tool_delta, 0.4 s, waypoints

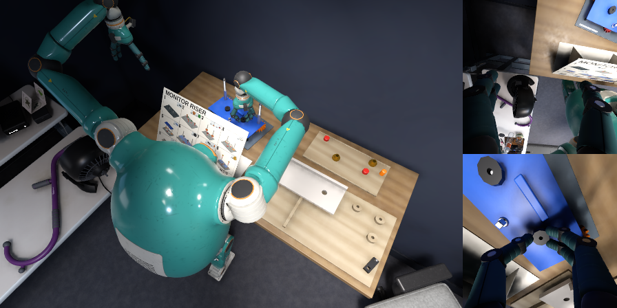R 26 964 809, 1 100 0, 97 -1 25, 19, tips 0 -19 144, 12 17 146, -12 17 146. L -406 660 854, 0 100 -1, 88 -1 -48, 126, tips 0 75 145, 12 -74 147, -12 -74 147. Base. Camera 1876, -2 84 54, 100 3 0

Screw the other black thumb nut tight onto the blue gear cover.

R502500500500500604485t500518492i500485494m500487496 L499500500 B500500500
